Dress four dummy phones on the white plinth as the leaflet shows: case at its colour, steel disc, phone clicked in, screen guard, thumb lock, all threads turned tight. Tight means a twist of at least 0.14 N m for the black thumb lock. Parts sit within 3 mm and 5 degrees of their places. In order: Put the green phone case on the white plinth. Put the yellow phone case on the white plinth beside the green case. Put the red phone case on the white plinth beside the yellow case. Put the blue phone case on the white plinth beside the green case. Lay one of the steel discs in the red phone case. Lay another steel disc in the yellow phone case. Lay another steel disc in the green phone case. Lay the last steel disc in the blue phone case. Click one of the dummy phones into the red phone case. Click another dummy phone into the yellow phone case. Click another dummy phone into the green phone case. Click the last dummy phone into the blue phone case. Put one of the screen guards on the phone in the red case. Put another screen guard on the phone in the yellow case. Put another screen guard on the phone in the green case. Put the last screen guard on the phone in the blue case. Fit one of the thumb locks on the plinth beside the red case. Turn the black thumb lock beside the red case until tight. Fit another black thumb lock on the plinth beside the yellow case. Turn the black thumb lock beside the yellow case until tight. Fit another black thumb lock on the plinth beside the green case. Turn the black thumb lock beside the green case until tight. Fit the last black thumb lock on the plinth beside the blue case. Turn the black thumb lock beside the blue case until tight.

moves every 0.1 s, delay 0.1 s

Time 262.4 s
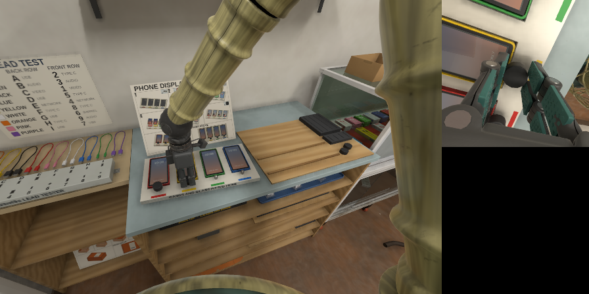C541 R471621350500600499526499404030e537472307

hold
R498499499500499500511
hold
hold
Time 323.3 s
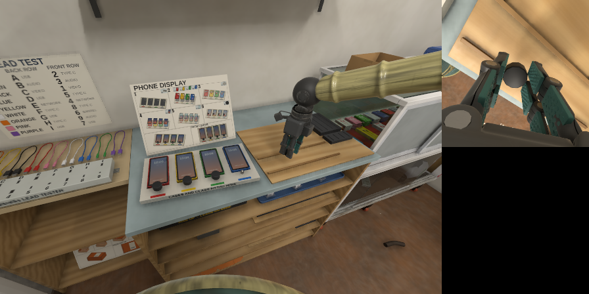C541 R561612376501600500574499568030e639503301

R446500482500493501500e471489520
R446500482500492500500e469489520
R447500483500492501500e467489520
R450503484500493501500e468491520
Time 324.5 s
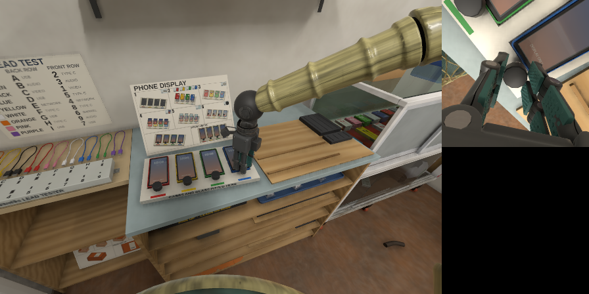C541 R520615362500600500559501581030e614496317

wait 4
R500500500
hold
hold
R501503501
R501507501
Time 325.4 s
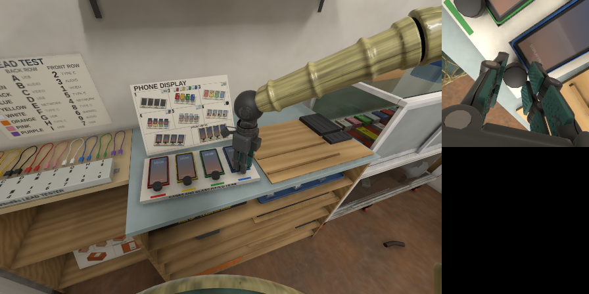C541 R520616362500600500559501581030e614496317

R500508501500501500500
R500506500
R500505500
R500505500
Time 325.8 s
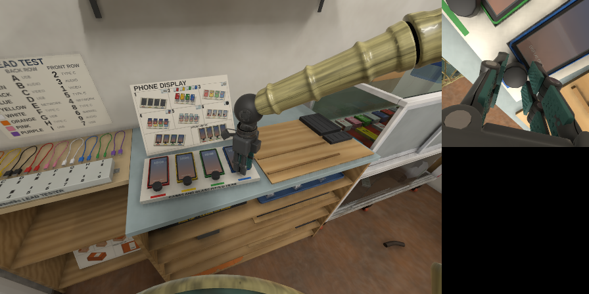C541 R521619362500600499560501580030e613497318

R500505500
R500504500
hold
hold
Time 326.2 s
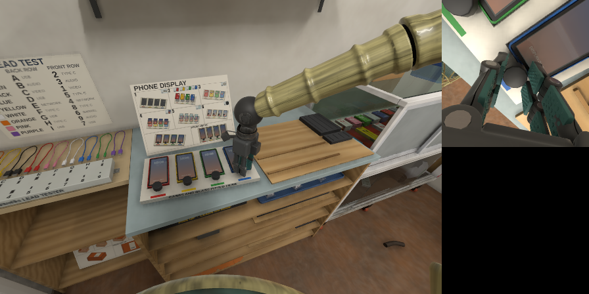C541 R521620362500600500560500580030e613497319

R500501499500520500500e493494498
R500501499500540500500
R499501499500548500500e478479492
R499501499500548500500
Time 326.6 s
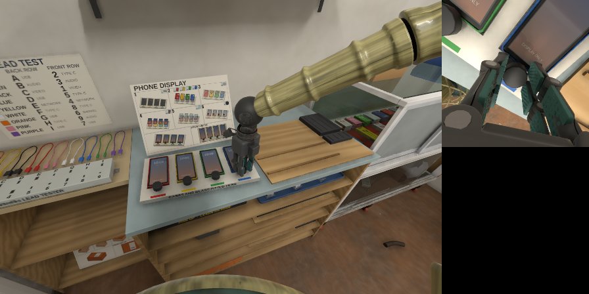C541 R521620363500600500589500545030e607491317

R499501499500548500500e473477491
R499501499499549500500
R499501499499549500500e468477490
R499501499500549500500e465477489
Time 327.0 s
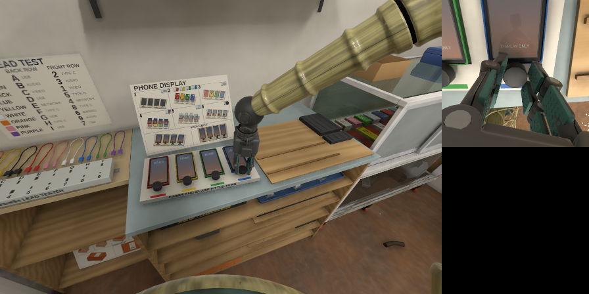C541 R521620363499600499597500475030e595481312

R499501499500549500500
R498501499500549499500e460479488
R498501499500549499500
R498501499500549500500
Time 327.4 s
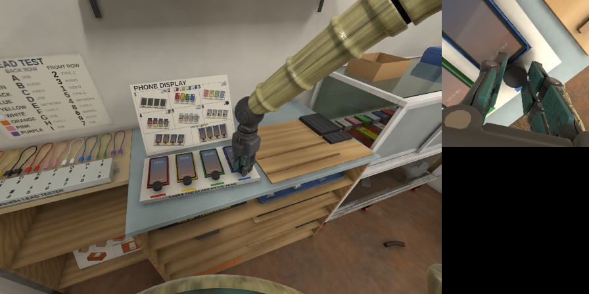C541 R521620362500600500556500417030e579472307

R498501499500549500500e458484489
R498501499500545499500
R498501499500529499500
R498501500500511500500
